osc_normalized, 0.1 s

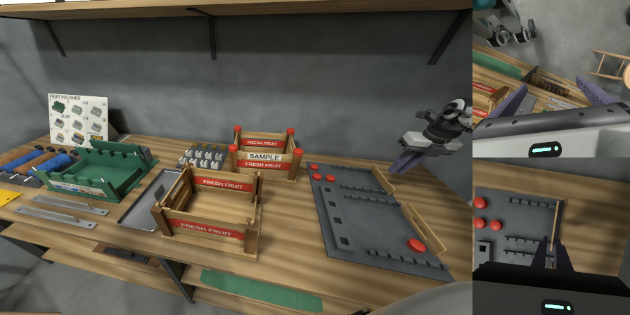R 375 -775 117, 16 -8 -98, -53 -85 -1, 19. L 381 381 298, 0 0 -100, 0 100 0, 128. Base. Camera 152 -29 526, 75 -27 -60, -34 -94 0

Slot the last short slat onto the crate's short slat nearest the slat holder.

[-0.004, -0.011, -0.054, 0.000, 0.000, 0.000, 0.71, 0.000, 0.000, 0.000, 0.000, 0.000, 0.000, -1.00, 0.000, 0.000, 0.000]
